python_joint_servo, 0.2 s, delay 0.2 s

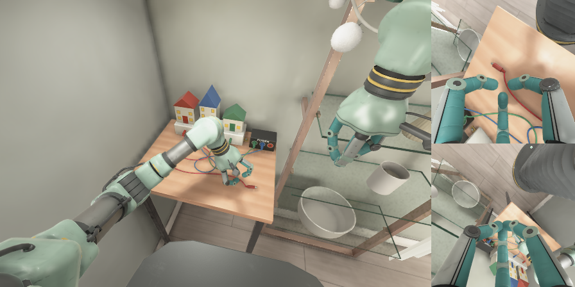R joints 113 41 -86 115 -110 125 114, 410 -181 330, 0 -1 -100, -14 99 -1, 0, tips 0 -9 146, 7 2 147, -6 3 147. L joints 49 17 -45 90 100 -110 57, 525 13 56, 2 -48 -88, -87 42 -25, 19, tips 0 18 133, 16 -9 132, -15 -9 133. Torso joints 371. Base. Head 12 43. Camera 107 16 611, 71 15 -69, 21 -98 0
right.servo_j([1.964, 0.719, -1.501, 2.000, -1.929, 2.176, 1.994])
right.gripper.move(0.000)
right.move_thumb(0.000, -0.009, 0.146)
right.move_index(0.007, 0.002, 0.147)
right.move_middle(-0.006, 0.003, 0.147)
left.servo_j([0.848, 0.305, -0.788, 1.569, 1.751, -1.913, 0.995])
left.gripper.move(0.019)
left.move_thumb(0.000, 0.018, 0.133)
left.move_index(0.016, -0.009, 0.132)
left.move_middle(-0.015, -0.009, 0.133)
torso.move(0.371)
base.move(0.000, 0.000, 0.000)
head.move(0.211, 0.752)

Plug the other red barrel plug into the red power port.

right.move_thumb(0.000, -0.005, 0.145)
right.move_index(0.002, -0.001, 0.145)
right.move_middle(-0.002, 0.000, 0.144)
left.servo_j([0.819, 0.291, -0.772, 1.575, 1.711, -1.869, 1.004])
left.gripper.move(0.020)
left.move_thumb(0.000, 0.018, 0.132)
left.move_index(0.016, -0.010, 0.133)
